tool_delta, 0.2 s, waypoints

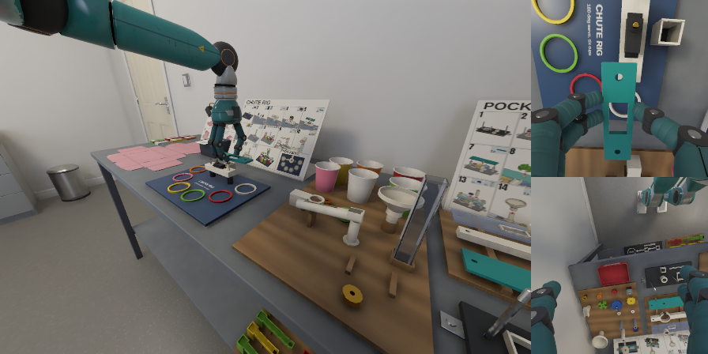R 358 -100 -207, 0 100 0, -70 0 72, 126, tips 0 -75 146, 12 74 147, -12 74 147. L -103 151 502, 0 100 -1, 62 1 78, 29, tips 0 22 145, 12 -25 146, -12 -24 146. Base. Head 46 24. Camera 270, 0 41 91, 100 0 0

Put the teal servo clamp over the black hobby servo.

R500500500i500500500m500500500 L551509500500501500485t500490497i500507498m500510497 B500500500
